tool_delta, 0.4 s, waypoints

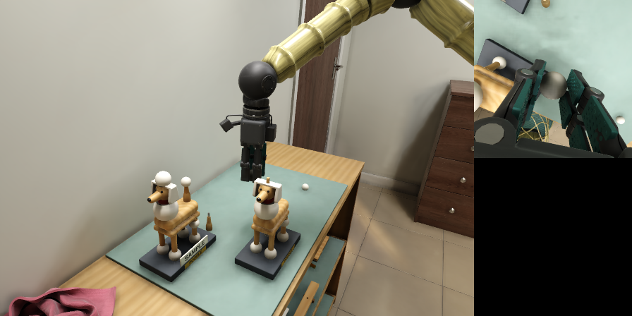R 48 369 721, -1 100 0, 28 0 96, 30. Camera 549, 1 42 91, 100 -2 0

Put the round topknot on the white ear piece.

R449429424500500500470
